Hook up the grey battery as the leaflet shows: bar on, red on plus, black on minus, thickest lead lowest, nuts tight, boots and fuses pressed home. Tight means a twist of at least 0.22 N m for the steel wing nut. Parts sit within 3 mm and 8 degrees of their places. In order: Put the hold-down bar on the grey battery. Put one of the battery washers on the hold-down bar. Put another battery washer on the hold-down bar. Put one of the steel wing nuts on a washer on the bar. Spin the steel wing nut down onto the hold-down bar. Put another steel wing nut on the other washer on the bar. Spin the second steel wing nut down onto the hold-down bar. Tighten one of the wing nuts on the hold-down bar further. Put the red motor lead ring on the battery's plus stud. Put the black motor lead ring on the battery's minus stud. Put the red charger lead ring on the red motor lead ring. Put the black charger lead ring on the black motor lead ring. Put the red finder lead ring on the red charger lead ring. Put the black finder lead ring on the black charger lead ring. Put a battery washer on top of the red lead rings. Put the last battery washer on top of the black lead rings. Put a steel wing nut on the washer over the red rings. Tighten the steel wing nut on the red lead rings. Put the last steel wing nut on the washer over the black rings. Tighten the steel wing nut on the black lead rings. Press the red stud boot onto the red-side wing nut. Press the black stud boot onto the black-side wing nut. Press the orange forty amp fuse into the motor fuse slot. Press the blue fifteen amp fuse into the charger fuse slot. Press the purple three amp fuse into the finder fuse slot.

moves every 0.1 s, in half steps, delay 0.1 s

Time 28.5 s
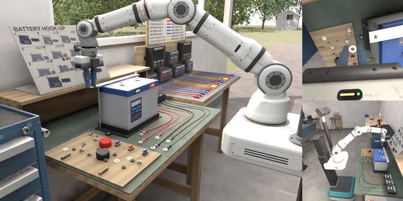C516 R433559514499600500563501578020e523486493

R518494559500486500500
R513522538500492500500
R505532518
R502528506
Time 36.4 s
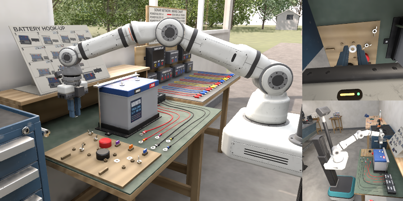C516 R422580493499600500554501584019e514498485

R542396575
R546398577
R548402581
R549410588
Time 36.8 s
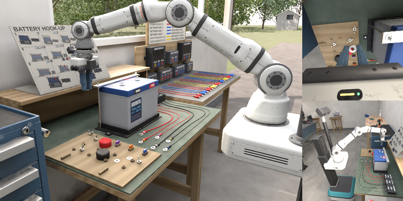C516 R432558510499600500554501584019e523484493

R551422594
R557446602
R563472610
R565494616
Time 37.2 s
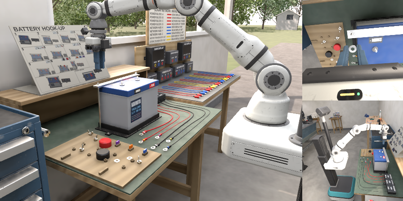C516 R442544528499600500554501584019e530478499

R567506618
R567514616
R567518616
R567520616
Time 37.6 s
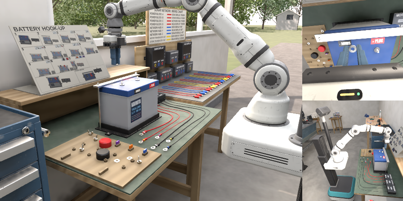C516 R458545556500600499554501584019e539475513

R567520616
R561520608
R553524596
R540536569
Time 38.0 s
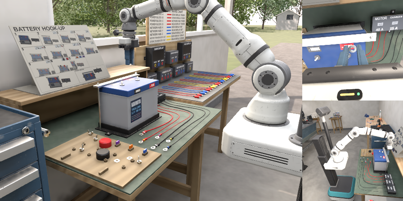C516 R470549578500600499554501584019e543477522

R525546541
R512540516
R504528506
R500514500
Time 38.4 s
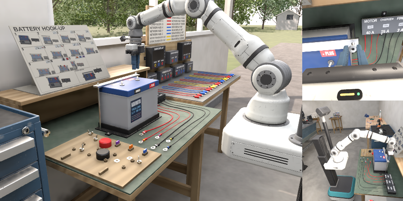C516 R476558588500600500554500584019e544481528

hold
hold
hold
R500500500
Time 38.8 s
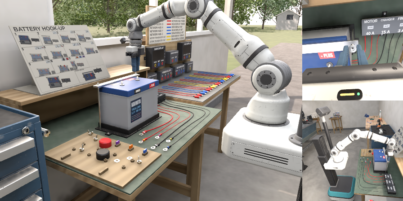C516 R476559588500600500554500584019e544481528

R500502500
R502504498
R502506498
R500508500
R500512500
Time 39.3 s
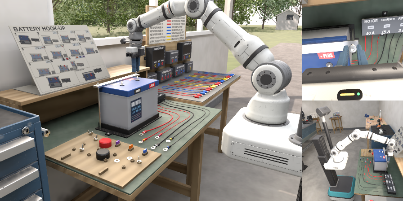C516 R476560588500600500554500584019e544481528

R500512500
R500510500
R500508500
R500506500
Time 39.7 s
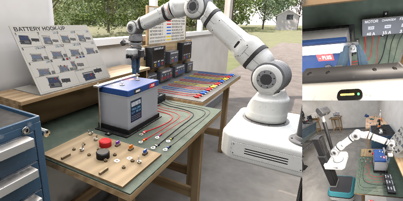C516 R476563588500600500554500584019e543482528

hold
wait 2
R502498500500500500509
hold
hold
